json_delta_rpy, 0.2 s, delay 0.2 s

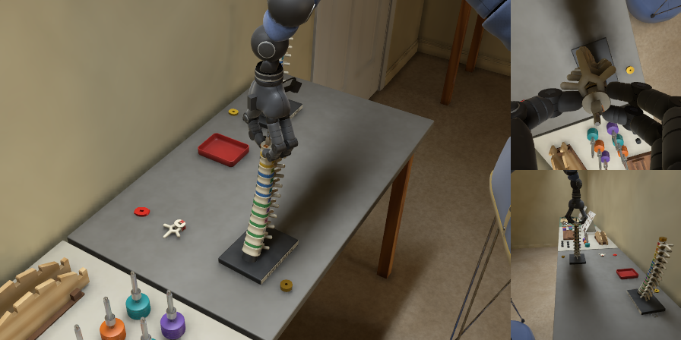R 693 -74 308, 0 4 -100, -63 78 3, 22, tips 0 -25 159, 15 21 160, -15 18 160. Base. Camera 597 1093 1183, 8 -78 -62, -99 -11 0

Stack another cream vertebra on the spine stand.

{"arm": {"position": {"x": -0.2, "y": -0.6, "z": -0.2}, "grip": 0.18, "thumb": {"thumb_x": 0.0, "thumb_y": -4.1, "thumb_z": 0.1}, "index": {"index_x": 0.0, "index_y": 5.1, "index_z": 0.2}, "middle": {"middle_x": 0.0, "middle_y": 4.0, "middle_z": 0.1}}}
